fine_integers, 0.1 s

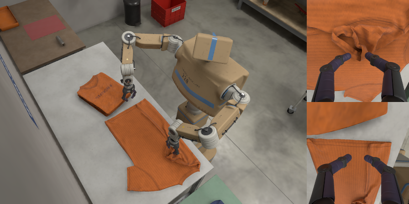R 377 -303 140, 0 0 -100, -100 0 0, 28, tips 0 -23 146, 0 22 147. L 362 165 81, 0 -2 -100, 0 100 -2, 31, tips 0 25 145, 0 -23 147. Base. Camera 888 606 1558, -36 -45 -82, -80 60 3
37725,-30271,13991,22226,-22142,-23,2824,0,-2257,14609,0,2227,14673,36203,16468,8061,-10,-31394,374,3130,0,2456,14532,0,-2334,14665,0,0,0

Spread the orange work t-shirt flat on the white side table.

37729,-30299,14009,22224,-22139,-14,2828,0,-2256,14614,0,2217,14678,35619,16505,6842,-11,-31419,-23,3056,0,2342,14626,0,-2379,14642,2,-2,0
